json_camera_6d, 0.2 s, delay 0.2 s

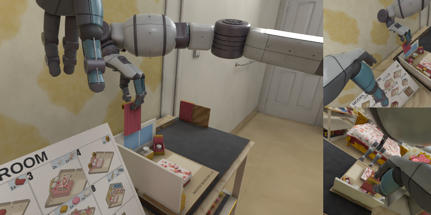R -103 -16 699, 0 96 28, 79 17 -59, 12, tips 22 42 154, 34 74 155, 9 75 154. L -135 -58 324, -4 94 34, 65 28 -70, 119, tips 22 14 152, 30 -130 154, 6 -130 154. Base. Camera 1287, 5 -94 -34
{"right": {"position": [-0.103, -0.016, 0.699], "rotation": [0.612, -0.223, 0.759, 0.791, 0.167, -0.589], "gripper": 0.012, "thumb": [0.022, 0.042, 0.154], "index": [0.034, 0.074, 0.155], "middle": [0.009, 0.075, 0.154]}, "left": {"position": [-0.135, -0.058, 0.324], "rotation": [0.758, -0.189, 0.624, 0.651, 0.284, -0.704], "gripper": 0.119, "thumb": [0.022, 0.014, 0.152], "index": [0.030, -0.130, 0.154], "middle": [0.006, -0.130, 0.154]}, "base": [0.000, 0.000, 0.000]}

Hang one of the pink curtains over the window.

{"right": {"position": [-0.105, 0.025, 0.714], "rotation": [0.611, -0.218, 0.761, 0.791, 0.178, -0.585], "gripper": 0.000, "thumb": [0.024, 0.060, 0.148], "index": [0.033, 0.066, 0.152], "middle": [0.009, 0.069, 0.152]}, "left": {"position": [-0.135, -0.060, 0.325], "rotation": [0.757, -0.188, 0.625, 0.652, 0.285, -0.703], "gripper": 0.119, "thumb": [0.022, 0.014, 0.152], "index": [0.030, -0.130, 0.154], "middle": [0.006, -0.130, 0.154]}, "base": [0.000, 0.000, 0.000]}
